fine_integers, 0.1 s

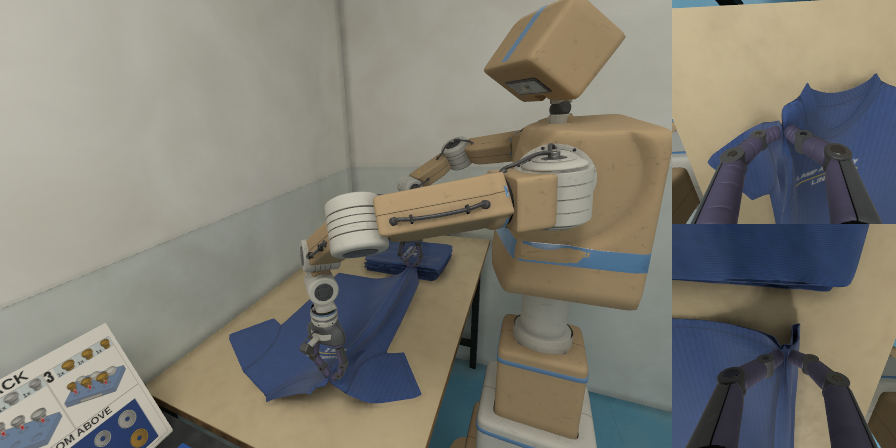R 438 -312 104, 0 0 -100, -100 -1 0, 1, tips 0 -7 146, 0 11 147. L 432 315 104, 1 0 -100, 100 1 1, 1, tips 0 9 146, 0 -9 147. Base. Camera 53 862 692, 49 -82 -31, -87 -49 -9
43777,-31163,10364,-22324,22064,9,126,0,-734,14576,0,1052,14660,43241,31513,10405,22109,22222,52,108,0,854,14585,0,-915,14680,0,0,0

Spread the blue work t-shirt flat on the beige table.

43534,-31233,12974,-22335,22099,69,0,0,1660,13219,0,-2349,12567,43023,31528,12999,22134,22241,-7,0,0,-1547,13217,0,2396,12510,-4,7,0
